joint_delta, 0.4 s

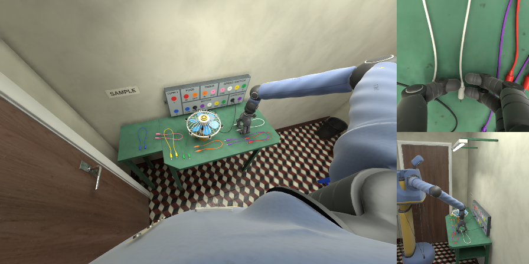R joints 88 57 -124 93 -53 -1 -59, 700 -496 2, 0 4 -100, -100 -7 0, 6, tips 0 -15 159, 15 14 159, -15 13 160. Torso joints 862. Base. Head -12 53. Camera 129 -25 849, 59 -13 -80, -22 -98 0

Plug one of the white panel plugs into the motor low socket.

R500500500500501500500499t500498500i500494500m500501501 B500500500
